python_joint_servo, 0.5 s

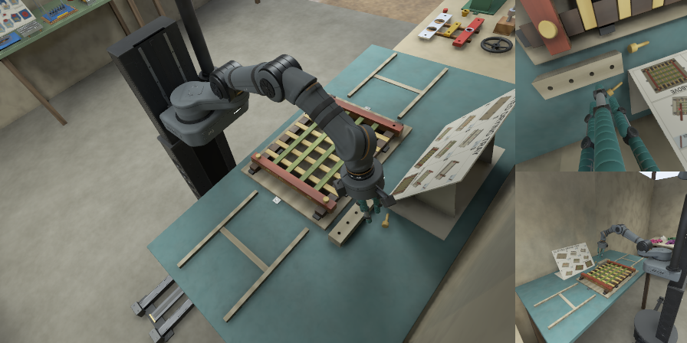R joints -37 42 58 59 -9 63 128, 724 83 65, 18 9 -98, -44 90 0, 30. Torso joints 761. Base. Camera 895 -349 869, -53 33 -78, 70 69 -18
arm.servo_j([-0.651, 0.733, 1.010, 1.026, -0.161, 1.094, 2.239])
arm.gripper.move(0.030)
torso.move(0.761)
base.move(0.000, 0.000, 0.000)

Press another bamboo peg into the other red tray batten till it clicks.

arm.servo_j([-0.665, 0.744, 1.057, 1.008, -0.148, 1.035, 2.314])
